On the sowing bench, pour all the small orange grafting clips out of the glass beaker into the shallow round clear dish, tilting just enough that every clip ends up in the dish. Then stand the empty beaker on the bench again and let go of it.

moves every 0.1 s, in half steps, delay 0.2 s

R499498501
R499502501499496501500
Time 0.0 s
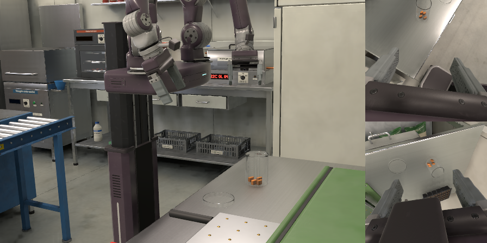C512 R492552586542590512537471588094e467441615 L554554661493573432401500510094e538447711

R500508500496490504500 L500498503
R500514500491480508500
R500518500487470512500
R500522497485462516500
R499526496482454516500
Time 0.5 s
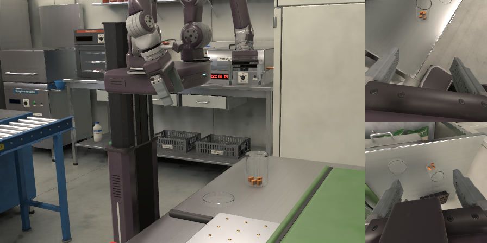C512 R492554586538592512530475592094e468442614 L554554661493573432401500511094e538447711

R500530494482450516500
R503530492480446516500
R505528490478444515500
R507528490478444515500
R510528490480444513500
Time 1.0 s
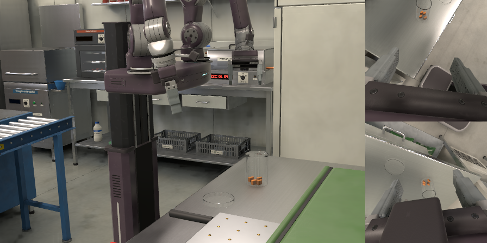C512 R492563584517598508484494599094e473444610 L554554661493573432401500511094e538447711

R512526489481442512500
R513524488483440511500
R516524488481440509500
R519524488481442506500
R523524490481442506500
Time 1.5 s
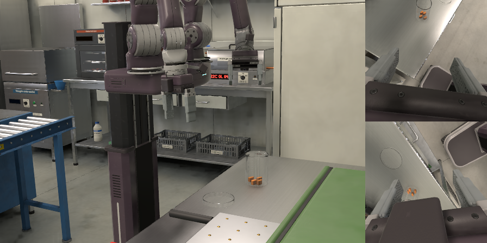C512 R495571580504600496434506575094e481448607 L554554661493573432401500511094e538447711

R526522490483442505500
R527520491481440504500
R529520493481440504500
R530522494483440502500
R533522497484440501500
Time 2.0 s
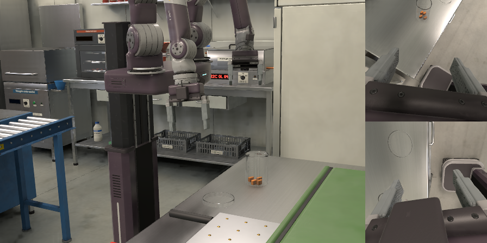C512 R502578577506598481404510527094e485456609 L554554661493573432401500511094e538447711

R535522497483438499500
R537520501483440497500
R538520503485442495500
R538520506485444495500
R541520509483442494500e504526493
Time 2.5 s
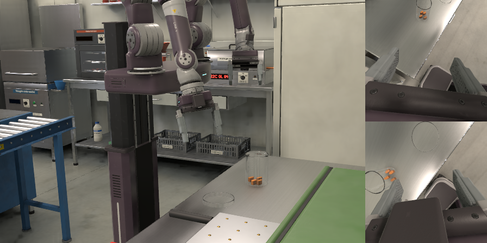C512 R512584576519594473406511469094e483466616 L554554661493573432401500511094e538447711

R543518512483440491500e513520479
R543518512482440489500e518520470
R543520517483440488500e521522461
R542520521485442487500e524522453 Le500500500
R540516523486444485500e522522453
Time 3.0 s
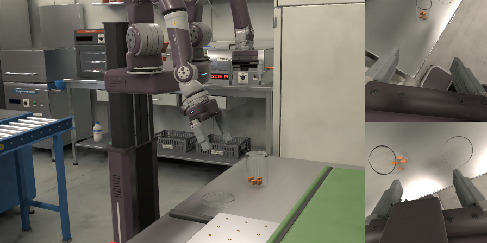C512 R524590578541588476438507422094e485474614 L554554661493573432401500511094e538447711

R536514524488448484500e514528459
R530512524489454483500e510530469
R526508522492462486500
R518506519495472488500
R512504513496480490500
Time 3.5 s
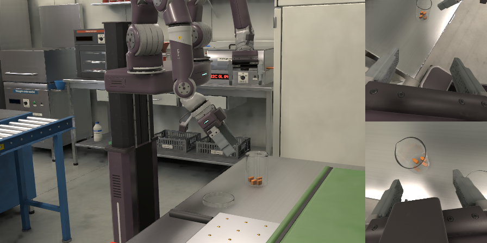C512 R534595584560579491483502401094e490481603 L554554661493573432401500511094e538447711

R505502509497488494500
R501500504
hold
hold
hold
hold
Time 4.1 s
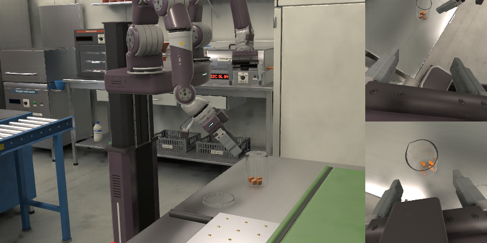C512 R537596587565576498496500400094e491484600 L554554661493573432401500511094e538447711

hold
R499496501
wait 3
R511512503
R524526505
R534538504
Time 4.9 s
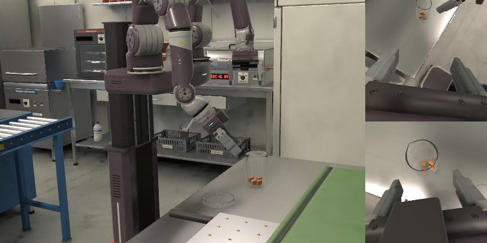C512 R537596587565576498496500400094e491484600 L554554661493573432401500511094e538447711

R541546503
R544550503
R544550503
R537542501
R528530501
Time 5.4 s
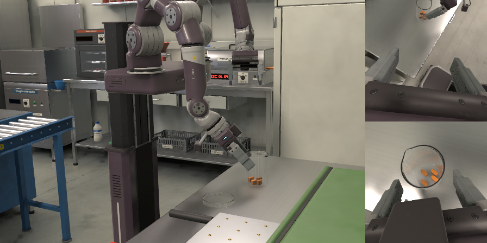C512 R548608587565576498496500400094e499495600 L554554661493573432401500510094e538447711

R517520501
R511512500
R506506500
hold
hold
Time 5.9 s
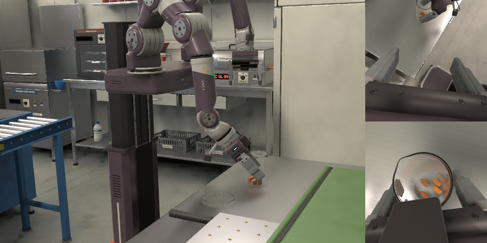C512 R554615587565576498496500400094e504504600 L554554661493573432401500511094e538447711

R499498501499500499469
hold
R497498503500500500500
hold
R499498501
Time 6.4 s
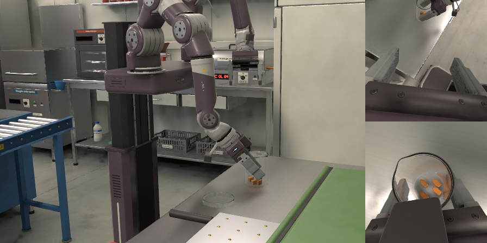C512 R554615587566575497496500400072e504504600 L554554661493573432401500511094e538447711

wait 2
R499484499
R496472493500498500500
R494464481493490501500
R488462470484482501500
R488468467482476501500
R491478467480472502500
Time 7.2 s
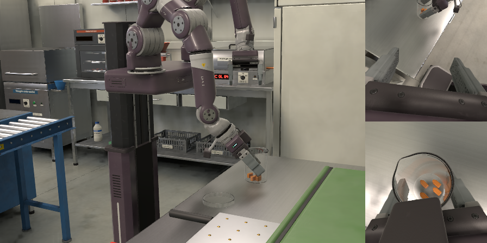C512 R553610585565576498499498400074e503500599 L554554661493573432401500511094e538447711

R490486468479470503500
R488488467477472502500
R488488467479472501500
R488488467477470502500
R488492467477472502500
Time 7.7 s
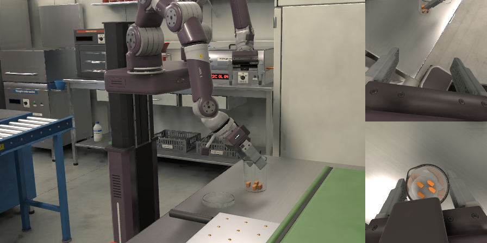C512 R551605576564576500525479405075e499496595 L554554661493573432401500511094e538447711

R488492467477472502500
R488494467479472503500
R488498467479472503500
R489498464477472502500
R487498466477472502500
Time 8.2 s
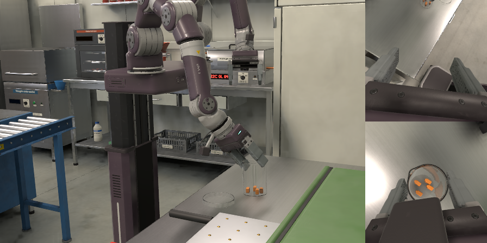C512 R548603566563578503550462422073e496495590 L554554661493573432401500511094e538447711

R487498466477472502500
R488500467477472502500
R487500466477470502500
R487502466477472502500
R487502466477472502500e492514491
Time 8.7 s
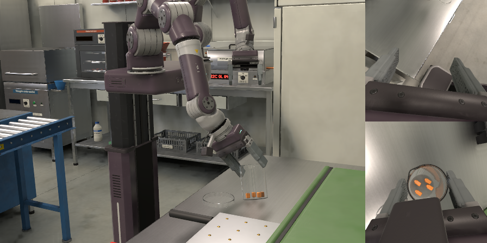C512 R545602557561579503569450448073e494496585 L554554661493573432401500511094e538447711

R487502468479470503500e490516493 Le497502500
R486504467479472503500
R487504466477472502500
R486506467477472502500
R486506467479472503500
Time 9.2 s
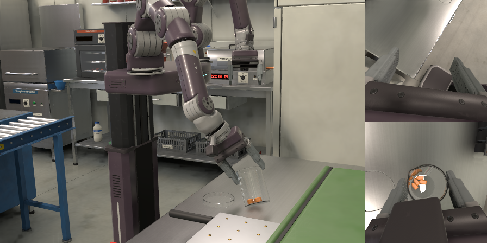C512 R542603548558581504580444477072e491500582 L554554661493573432401500511094e538447711

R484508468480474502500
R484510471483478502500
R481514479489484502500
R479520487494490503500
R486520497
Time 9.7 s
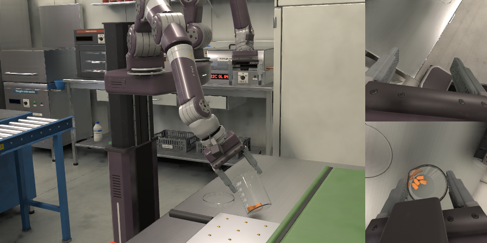C512 R538604537556583502582444513072e489504578 L554554661493573432401500511094e538447711

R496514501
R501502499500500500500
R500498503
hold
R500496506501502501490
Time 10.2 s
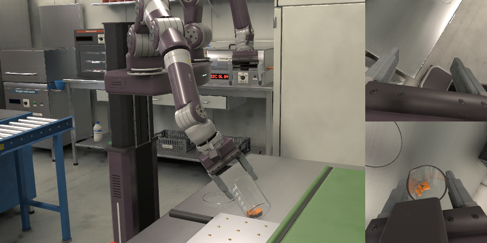C512 R535607535556583502581445519070e488507577 L554554661493573432401500511094e538447711

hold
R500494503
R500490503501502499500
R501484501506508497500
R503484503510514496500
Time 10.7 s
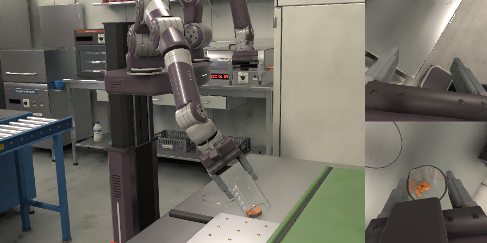C512 R535607535555583503582445518070e488507577 L554554661493573432401500511094e538447711

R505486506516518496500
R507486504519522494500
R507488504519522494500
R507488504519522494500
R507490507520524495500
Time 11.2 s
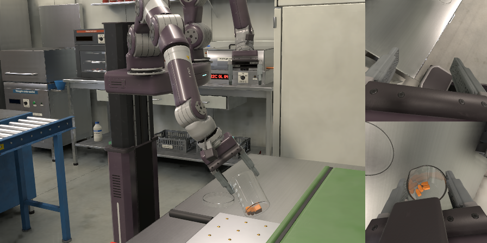C512 R536604536558581504581442500070e488505576 L554554661493573432401500511094e538447711

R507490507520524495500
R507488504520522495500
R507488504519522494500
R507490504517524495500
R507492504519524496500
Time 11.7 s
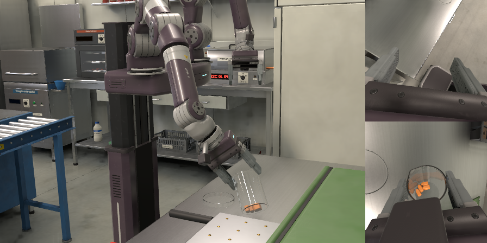C512 R538602536563577506575441471070e487504575 L554554661493573432401500511094e538447711

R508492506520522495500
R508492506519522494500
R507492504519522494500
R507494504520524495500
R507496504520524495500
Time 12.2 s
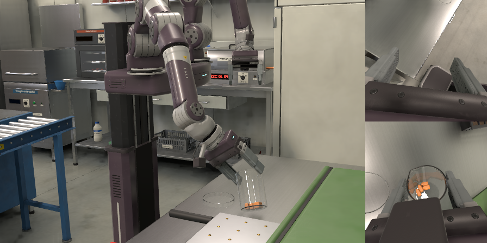C512 R541600537567574505565445448070e487503575 L554554661493573432401500511094e538447711

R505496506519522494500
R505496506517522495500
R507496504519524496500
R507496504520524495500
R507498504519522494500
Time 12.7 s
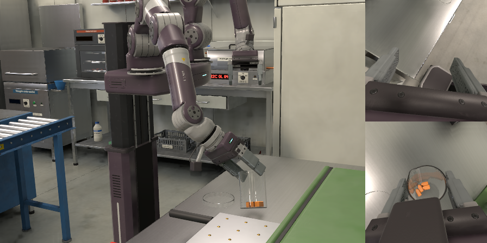C512 R543599538572569503546455424070e488504575 L554554661493573432401500511094e538447711

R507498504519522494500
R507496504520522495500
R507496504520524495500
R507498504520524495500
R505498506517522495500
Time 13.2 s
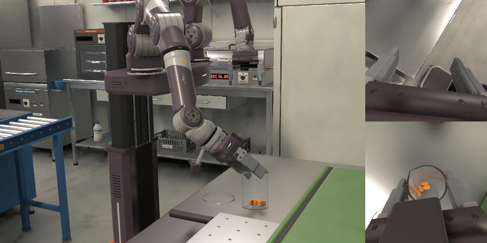C512 R545599538576565499526469408070e488504575 L554554661493573432401500511094e538447711

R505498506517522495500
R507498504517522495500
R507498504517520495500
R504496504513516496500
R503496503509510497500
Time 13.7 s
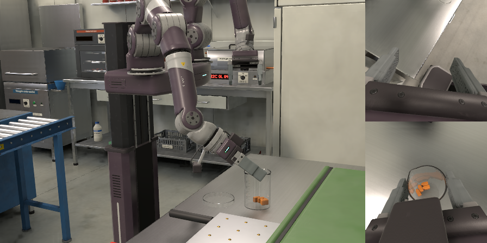C512 R547600539578563494505484401070e489504576 L554554661493573432401500511094e538447711

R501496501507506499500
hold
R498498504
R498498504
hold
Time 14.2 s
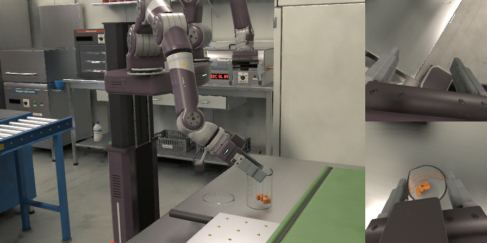C512 R548600539578562492494495400070e490504576 L554554661493573432401500511094e538447711

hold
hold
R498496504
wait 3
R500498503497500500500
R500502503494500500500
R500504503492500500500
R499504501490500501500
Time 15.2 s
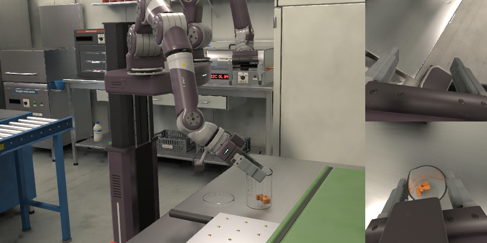C512 R548600539578562491494493400070e490504576 L554554661493573432401500511094e538447711

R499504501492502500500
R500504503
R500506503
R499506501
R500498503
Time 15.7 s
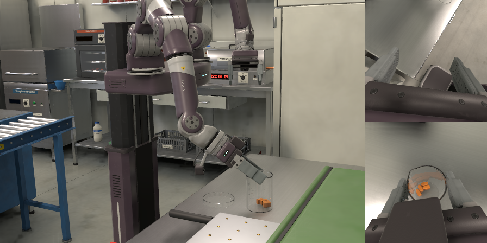C512 R548602539578561487493487401070e490505577 L554554661493573432401500511094e538447711

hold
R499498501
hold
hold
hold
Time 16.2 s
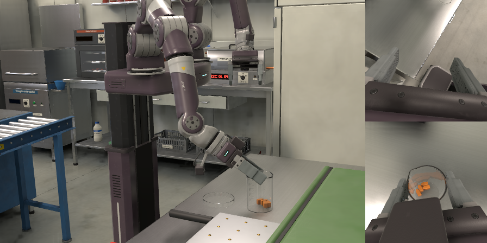C512 R548602539578561487493488401070e490506577 L554554661493573432401500511094e538447711

R500498503500500500524
R500498503
hold
hold
hold
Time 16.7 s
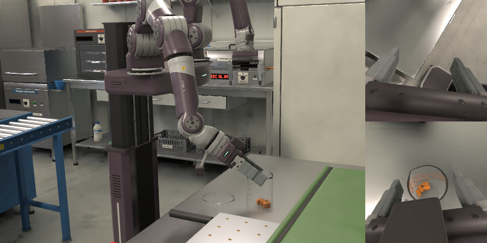C512 R548602539578561487493488401094e490506577 L554554661493573432401500511094e538447711

R499506501503500503500
R500520503505500506500
R500534503509500513500
R500542503516500520500
R500538503516500518500
R500530503511502512500
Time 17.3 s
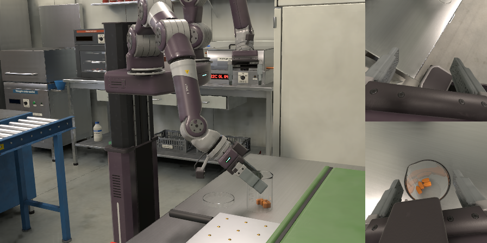C512 R548608539574567491494493400094e492508576 L554554661493573432401500511094e538447711

R500520503
R500512503500500503500
hold
hold
R500498503500500500469
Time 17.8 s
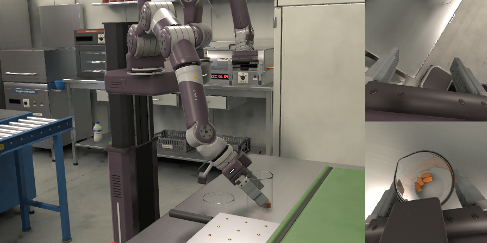C512 R548615539568573496494500400094e495513574 L554554661493573432401500511094e538447711

hold
hold
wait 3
R497484503
R496472501497498500500
R496468498490490501500
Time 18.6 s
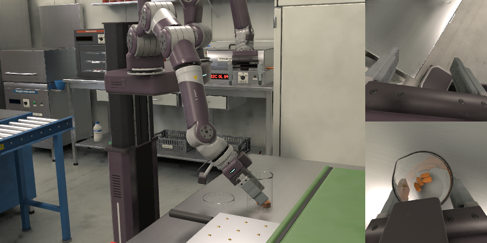C512 R548615539568573496494500400072e495513574 L554554661493573432401500511094e538447711

R493470498484480504500
R492474497480474505500
R492478497476472506500
R490482495476472506500
R487482495476472506500
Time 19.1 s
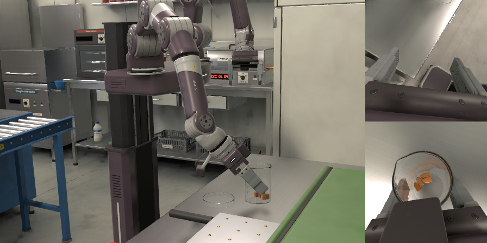C512 R547608538567575497507489401072e494506574 L554554661493573432401500511094e538447711

R486482494476472506500
R486486494476472506500
R485488492477472505500
R485490492479472506500
R485490492476472506500
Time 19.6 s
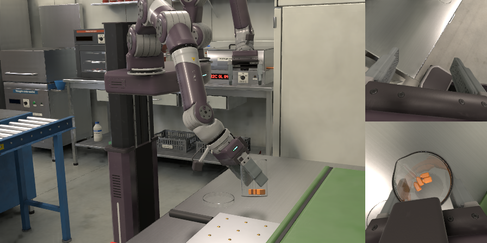C512 R544604536563578497534469411072e492502575 L554554661493573432401500511094e538447711

R482492492476472506500
R482494492476472506500
R482496492476472506500
R480498494476472506500
R480498494476472506500
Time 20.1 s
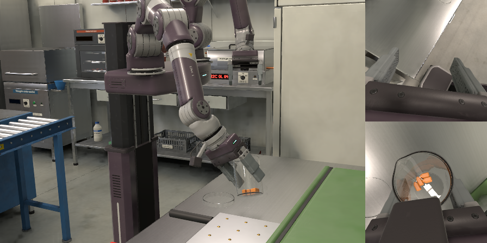C512 R540603533559580496558454433072e490501575 L554554661493573432401500511094e538447711

R480500494476472506500
R482502495479472506500
R482504495477472505500
R482506498476474506500
R483506502479476506500
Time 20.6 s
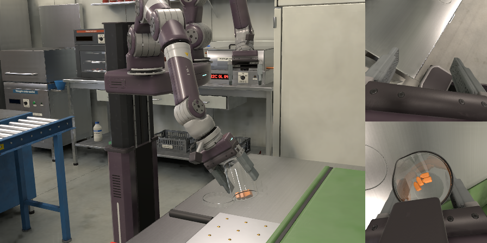C512 R535603531556582494575446462072e488501575 L554554661493573432401500511094e538447711

R486506505480478505500
R487508507484482504500
R488508511491488503500
R493504510496494501500
hold
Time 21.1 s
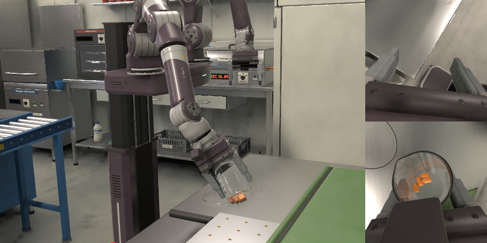C512 R531606531554583490583445489072e486503577 L554554661493573432401500511094e538447711

hold
hold
R499498501490500495500e495508515
R500500500481500491500
R501500501474500489500
